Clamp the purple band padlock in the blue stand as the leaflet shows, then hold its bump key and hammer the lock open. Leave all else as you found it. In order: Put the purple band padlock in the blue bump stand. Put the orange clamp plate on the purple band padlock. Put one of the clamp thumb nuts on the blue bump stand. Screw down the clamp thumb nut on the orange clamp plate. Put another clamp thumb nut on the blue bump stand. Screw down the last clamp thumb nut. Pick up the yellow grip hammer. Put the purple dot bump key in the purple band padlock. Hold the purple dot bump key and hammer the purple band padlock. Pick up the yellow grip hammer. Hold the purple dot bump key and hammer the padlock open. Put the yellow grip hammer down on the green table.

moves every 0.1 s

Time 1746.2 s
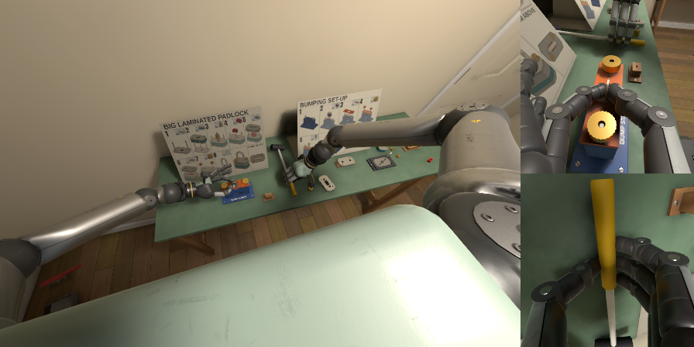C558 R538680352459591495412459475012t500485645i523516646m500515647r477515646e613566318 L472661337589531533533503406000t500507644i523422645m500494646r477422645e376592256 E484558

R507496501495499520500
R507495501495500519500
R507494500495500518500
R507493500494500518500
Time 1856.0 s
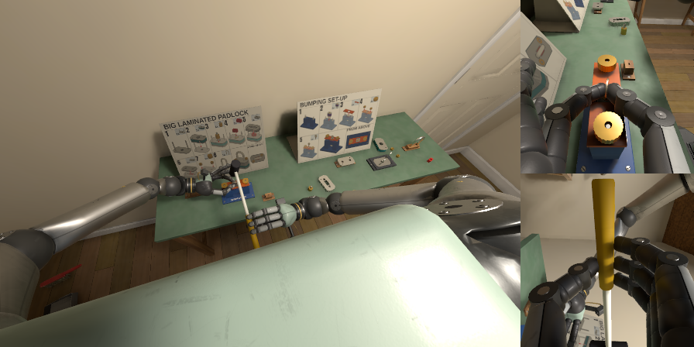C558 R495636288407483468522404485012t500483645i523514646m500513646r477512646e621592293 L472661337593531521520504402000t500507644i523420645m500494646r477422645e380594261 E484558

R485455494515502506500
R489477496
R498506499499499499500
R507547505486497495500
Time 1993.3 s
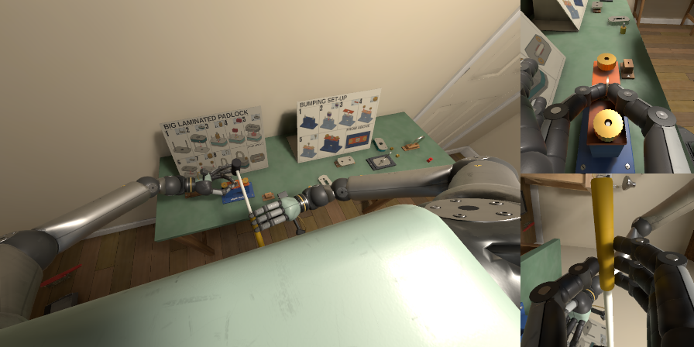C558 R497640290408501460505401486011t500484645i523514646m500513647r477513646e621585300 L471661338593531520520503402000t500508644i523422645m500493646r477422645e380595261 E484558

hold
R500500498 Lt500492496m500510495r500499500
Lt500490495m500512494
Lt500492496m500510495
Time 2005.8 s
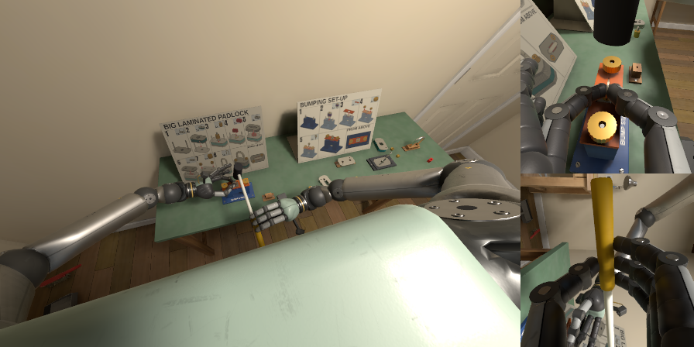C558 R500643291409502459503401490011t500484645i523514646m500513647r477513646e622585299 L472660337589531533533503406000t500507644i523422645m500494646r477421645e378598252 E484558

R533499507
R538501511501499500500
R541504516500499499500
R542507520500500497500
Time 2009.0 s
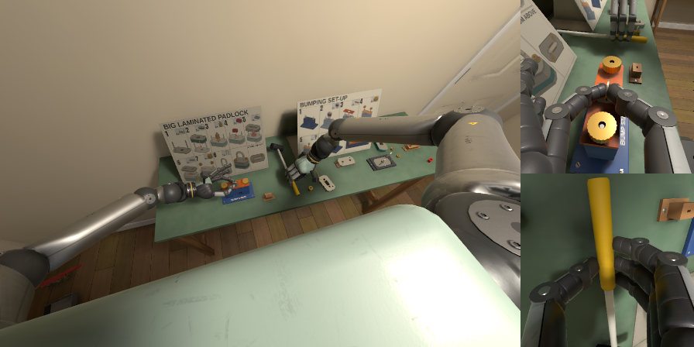C558 R539678352461591485414458472011t500484645i523513646m500513647r477513647e611567320 L472660337589531533534503406000t500507644i523422645m500494646r477421645e378598252 E484558

R492502497505501481500
R492502497504501482500
R494502497503501483500
R495501497502500485500
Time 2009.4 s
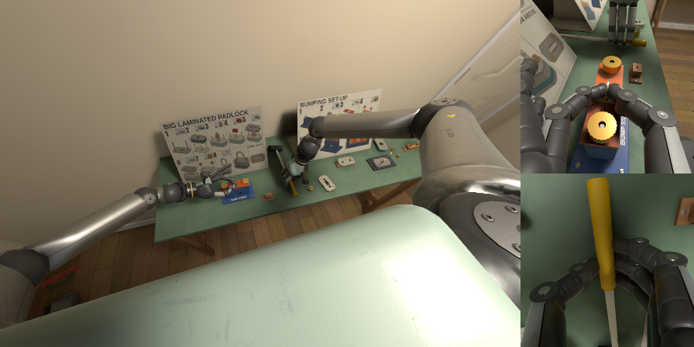C558 R537680351486599491405484472011t500484645i523513646m500513647r477514647e601567327 L472660337589531533533503406000t500507644i523422645m500494646r477421645e378598252 E484558

R495500498502500487500
R496500498502501489500
R497500498502501490500
R498500498501500492500
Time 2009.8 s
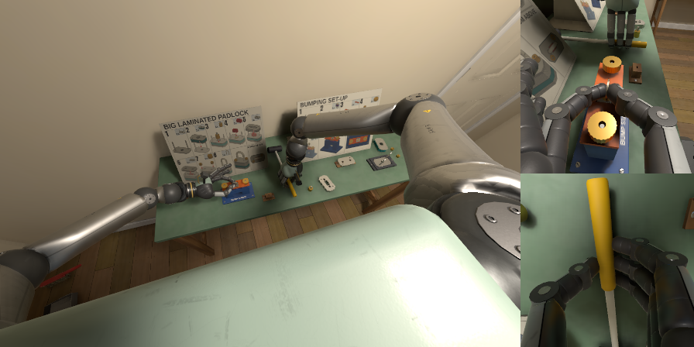C558 R535680351503600494404502472011t500484645i523513646m500513647r477514646e591568332 L472660337589531533534503406000t500507644i523422645m500494646r477421645e378598251 E484558

R498499499501500494500
hold
R500499499500500499500
hold
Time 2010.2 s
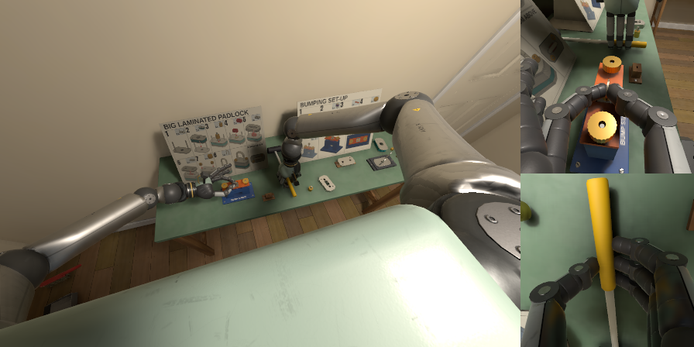C558 R535680351509599495404507472011t500484645i523513646m500513647r477514646e587568334 L472660337589531533534503406000t500507644i523422645m500494646r477421645e378598251 E484558

hold
hold
R499500499500501501500
R500501499500502502500
R500502499501503503500
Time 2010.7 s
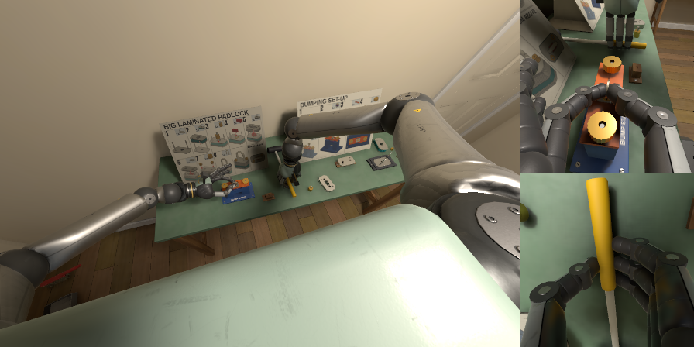C558 R535681351507600495404505474011t500484645i523513646m500513647r477514646e588569333 L472660337589531533534503406000t500507644i523422645m500494646r477421645e378598251 E484558

R500502499502503503500
R501502499501503502500
R500501499501502502500
hold
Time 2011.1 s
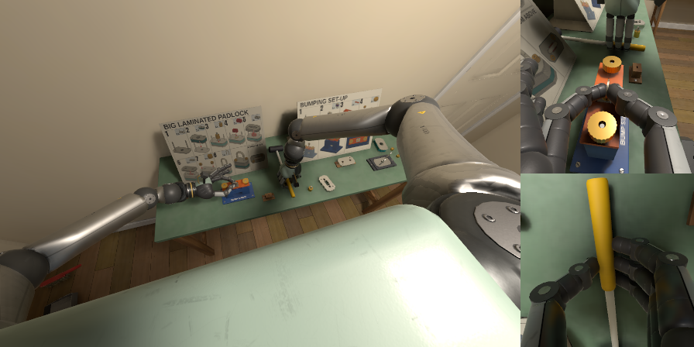C558 R535682351504600497403503477011t500484645i523513646m500513647r477514646e590569332 L472660337589531533534503406000t500507644i523422645m500494646r477421645e378598251 E484558

hold
Ri500491497r500488495
hold
R501500499t500517492i500493498m500489495r500491496
Rt500506498i500498499m500496499r500497499
Rt500499500i500500499m500501500r500501500
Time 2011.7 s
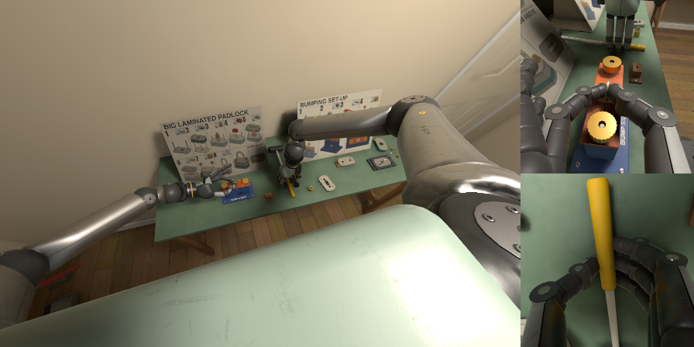C558 R535682351504600497403503477013t500483645i523514646m500514647r477515647e590570332 L472660337589531533534503406000t500507644i523422645m500494646r477421645e378598251 E484558

Ri500500499
Rt500499500i500501500
Rt500499500m500500499r500501500
Rt500497500i500503500m500502500r500503500
Rt500493500i500507501m500508500r500508500
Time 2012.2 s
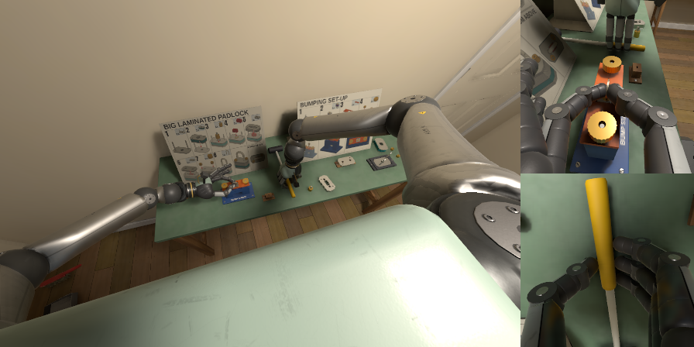C558 R535682351504600497403503477017t500481645i523516646m500516647r477516647e590570332 L472660337589531533534503406000t500507644i523422645m500494646r477421645e378598252 E484558

Rt500491500i500508501m500509500r500510500
Rt500495500m500506500r500510500
hold
Rr500505500
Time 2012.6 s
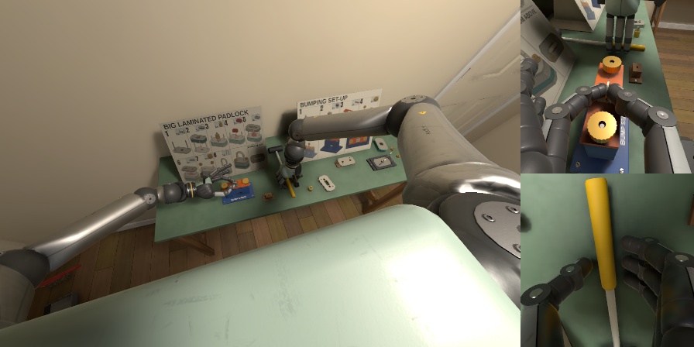C558 R535682351503600497403503477031t500474645i523523647m500524647r477526646e591570332 L472660337589531533534503406000t500507644i523422645m500494646r477421645e378598251 E484558

hold
Rr500501500
R500498499e497497502
R500493499r500499500
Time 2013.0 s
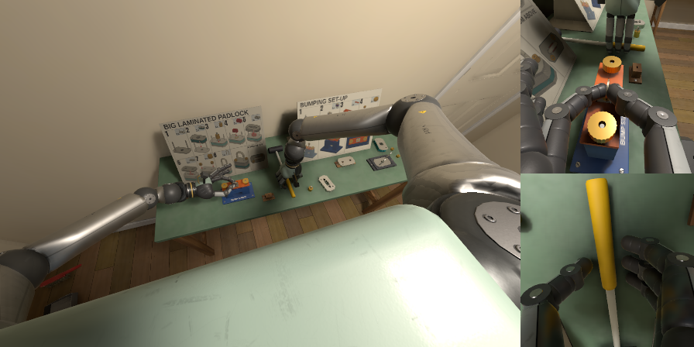C558 R535682351504600497403503477031t500474645i523523647m500524647r477528646e590569332 L472661337589531533534503406000t500507644i523422645m500494646r477421645e378598251 E484558

R499489499r500497500
R499491499r500496500
hold
hold
hold
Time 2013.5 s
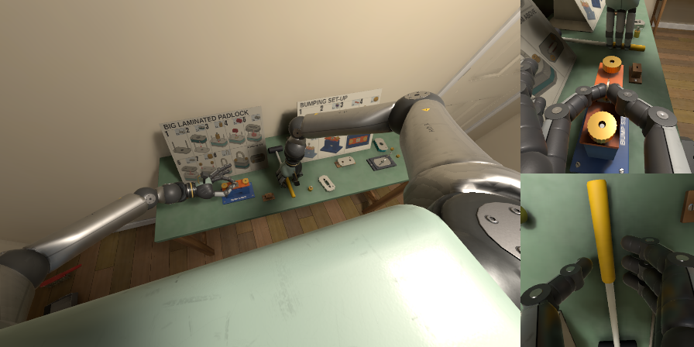C558 R535679351503600497403503477031t500474645i523523647m500524647r477524646e591567332 L472661337589531533534503406000t500507644i523422645m500494646r477421645e378598252 E484558

R501500498502499501500t500502500i500498500m500498500r500498500
R502501498504498502500t500503499m500498499r500499500
R502502497505498503500t500502500m500498500
R501503498505498503500m500499500
